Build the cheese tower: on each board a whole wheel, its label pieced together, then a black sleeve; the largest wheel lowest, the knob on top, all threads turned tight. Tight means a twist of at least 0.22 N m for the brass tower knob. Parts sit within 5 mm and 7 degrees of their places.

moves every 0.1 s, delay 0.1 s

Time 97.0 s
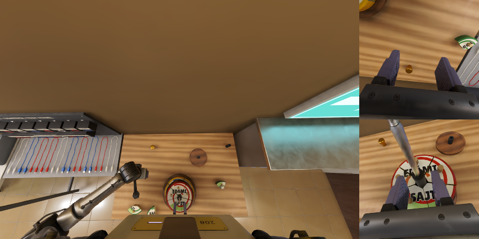C569 R504699198500551586600500500042e582648163 L443698233500600491400500502064e378631186 E500569

R553496483498503500500e544484499 L480501441510509499500
R557502511498504500500 L482511443510509499500
R546508538497505500500 L482521445509509499500
R531518557498504500500 L482530449509509498500
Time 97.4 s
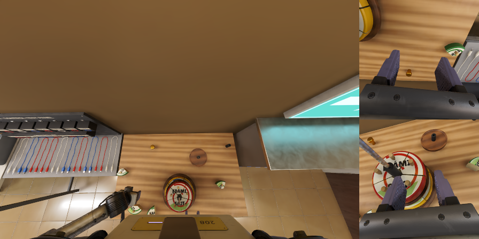C569 R524698197504553584600500496060e600643166 L435701208501600506401500515064e369614174 E500569

R519528561498504500500 L483536451509509498500
R512533561497504500500 L484540454509508498500e511496475
R510534561497504501500 L485541456509508498500
R510534561497504501500e494515535 L486541457508508497500
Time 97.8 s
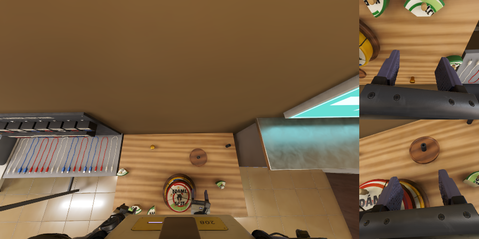C569 R532710223509557582599500490064e601648179 L427717187505598519404500528064e373611162 E500569

R510534559497504500500e492514536 L487538459507507497500
R510533560497504500500 L489530467506506498500
R510531557497503501500 L493521475504504499500
R509526546498503501500 L496512487502502500500
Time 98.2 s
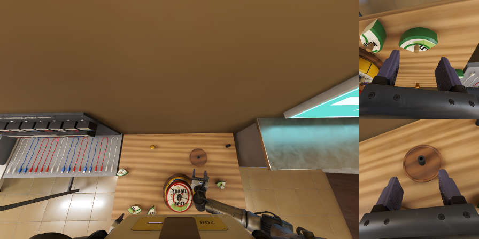C569 R536723245513560579599500484064e598653191 L423730173511596527407500536064e383612151 E500569

R506519533498502500500 L499504496501501500500
R502510517
hold
hold
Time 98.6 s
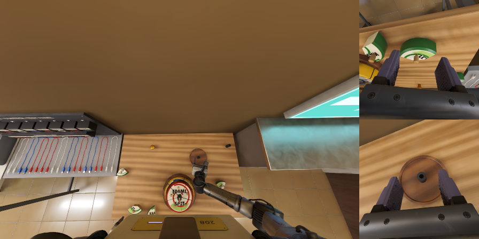C569 R539731261515561578598500482064e594655200 L422733169512595529407500538064e388613146 E500569

hold
R501515504500500500478
R502530508
R501533512
